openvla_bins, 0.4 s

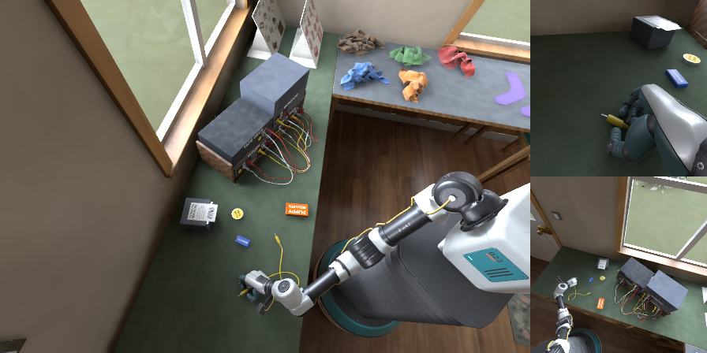R -78 451 954, -42 68 60, -62 -70 36, 12, tips 18 28 107, 17 66 108, 7 44 74, -10 40 66, -21 40 59. Base. Camera 1054, 3 -48 -88

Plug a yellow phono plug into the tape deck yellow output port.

128 129 130 128 128 128 30 127 129 127 128 128 128 128 128 128 128 128 128 128 128 128 128 128 128
